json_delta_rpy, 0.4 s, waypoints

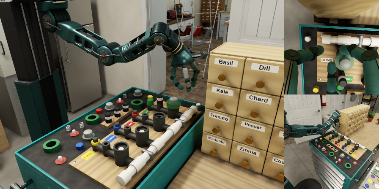R 728 -83 133, 23 -3 -97, -67 -73 -14, 36, tips 0 -26 152, 23 13 152, -23 13 152. Base. Camera 846 -947 504, -31 85 -42, 94 33 -4

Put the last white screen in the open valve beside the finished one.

{"arm": {"position": {"x": 40.6, "y": 86.1, "z": 4.6}, "rotation": {"roll": 0.0, "pitch": 0.6, "yaw": 7.2}, "grip": 0.25, "thumb": {"thumb_x": 0.0, "thumb_y": -0.1, "thumb_z": 0.0}, "index": {"index_x": 0.6, "index_y": 0.1, "index_z": -0.1}, "middle": {"middle_x": -0.1, "middle_y": 0.1, "middle_z": 0.0}}}
